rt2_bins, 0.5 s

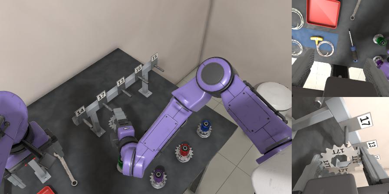R 593 -178 946, 86 -42 -28, 17 -28 94, 72. L 529 106 1129, 0 0 -100, 0 -100 0, 94. Camera 172 101 1686, 44 -45 -78, -72 -69 -1

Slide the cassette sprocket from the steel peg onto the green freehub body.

0 111 139 128 171 170 86 98 128 128 128 128 128 128 0
